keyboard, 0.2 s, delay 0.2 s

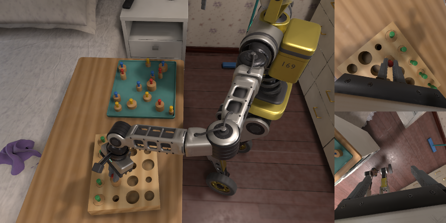R 200 673 1188, 0 100 0, 46 0 89, 110. L -187 812 330, -23 95 -21, -68 0 74, 14. Base. Camera 923, -1 80 60, 100 1 0

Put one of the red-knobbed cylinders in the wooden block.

L> f12 x14
